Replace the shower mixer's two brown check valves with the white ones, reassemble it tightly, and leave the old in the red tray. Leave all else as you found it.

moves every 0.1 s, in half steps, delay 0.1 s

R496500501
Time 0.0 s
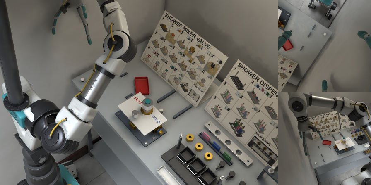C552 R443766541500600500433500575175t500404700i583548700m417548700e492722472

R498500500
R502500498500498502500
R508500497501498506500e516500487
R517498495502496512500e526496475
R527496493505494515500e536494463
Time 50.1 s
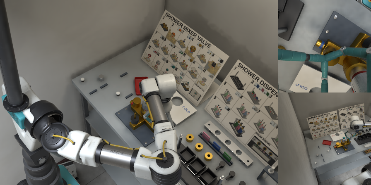C552 R538840471500600501437500578000t500496665i504502666m496502666e532760380

R469512532
R458512517
R453512498
R458512481
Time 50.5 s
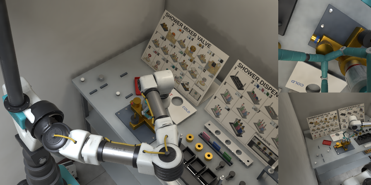C552 R535840475500600501437499578000t500496665i504502666m496502666e533760383

R470512467
R487510460
R505512461
R521512468
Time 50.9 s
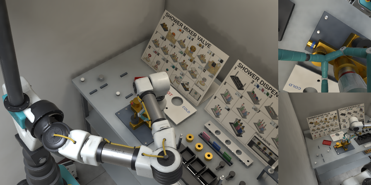C552 R531840471500600501437500578000t500497665i504502666m496503665e532761380

R533512482
R536512500
R535512516
R523512530
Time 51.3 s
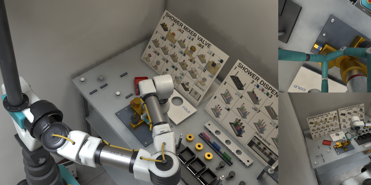C552 R536840469500600501437500578000t500497665i504502666m496503665e531762377

R507512539
R488512539
R471512531
R458510517
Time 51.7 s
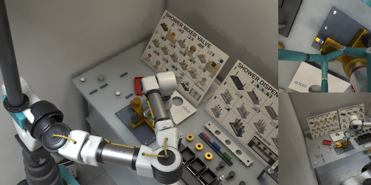C552 R537840474500600501437500578000t500496665i504502666m496502666e533761382

R453510500
R458510481
R470510467
R484510464
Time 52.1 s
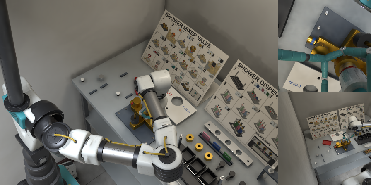C552 R531840473501600501437500578000t500497665i504502666m496503665e533761381

R491510471
hold
R496510490
hold
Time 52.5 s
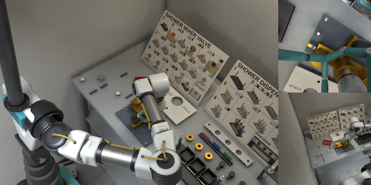C552 R531840470501600501437500578000t500497665i504503666m496503665e532762378

hold
hold
R503510491
R513512483
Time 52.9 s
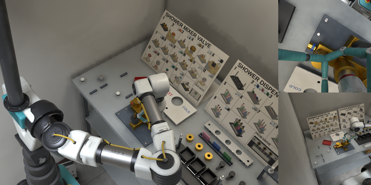C552 R531840470501600501437500578000t500497665i504503666m496503665e532762378

R525512481
R536512488
R539512501
R536512518
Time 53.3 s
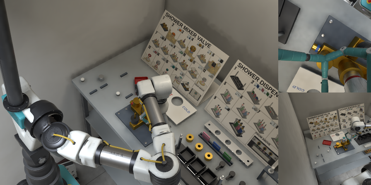C552 R535840468500600501437500578000t500497665i504503666m496503665e531763376

R522512533
R505512542
R487510541
R469510532
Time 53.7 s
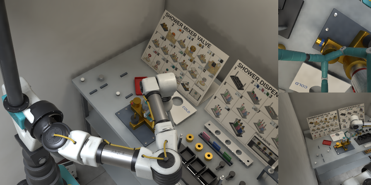C552 R538840473500600501437499578000t500496665i504502666m496502666e533762381

R460510515
R455510498
R460512480
R472512466
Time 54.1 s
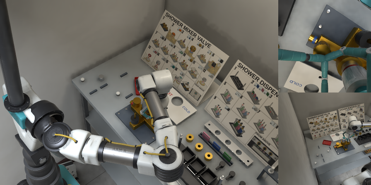C552 R532840474500600501437500578000t500497665i504502666m496503665e533762382

R483510462
hold
hold
hold
